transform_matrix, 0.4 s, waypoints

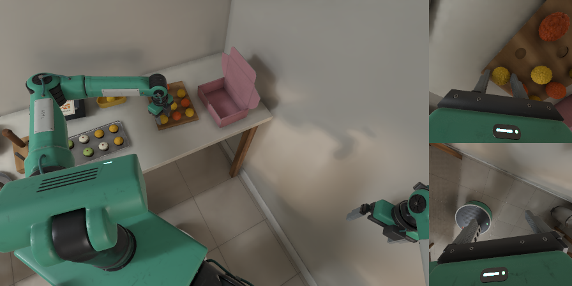R 448 -530 1123, 0 0 -100, 0 -100 0, 110. L 569 310 879, -1 0 -100, 100 -9 -1, 47. Base. Camera 79 -161 1785, 48 19 -86, 50 -86 9
right matrix: 1.000 0.000 -0.002 0.448 0.000 -1.000 0.001 -0.530 -0.002 -0.001 -1.000 1.123; gripper: 0.110
left matrix: 0.092 0.996 -0.006 0.569 0.996 -0.092 -0.002 0.310 -0.002 -0.006 -1.000 0.879; gripper: 0.047
base: 0.000 0.000 0.000

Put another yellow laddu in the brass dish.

right matrix: 1.000 0.000 -0.001 0.448 0.000 -1.000 0.001 -0.530 -0.001 -0.001 -1.000 1.123
left matrix: 0.092 0.996 -0.002 0.570 0.996 -0.092 -0.003 0.309 -0.003 -0.002 -1.000 0.874
